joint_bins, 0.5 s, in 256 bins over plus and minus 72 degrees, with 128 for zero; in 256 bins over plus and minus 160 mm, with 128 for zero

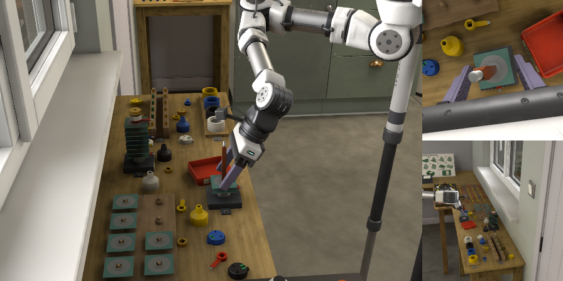R joints 34 94 -106 127 -127 79 101, 679 177 70, 50 0 -87, 0 -100 0, 68. Torso joints 664. Base. Camera 795 1219 737, -7 -87 -48, -100 8 0

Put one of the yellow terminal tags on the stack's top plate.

129 138 145 124 147 132 120 127 130 128 128 128
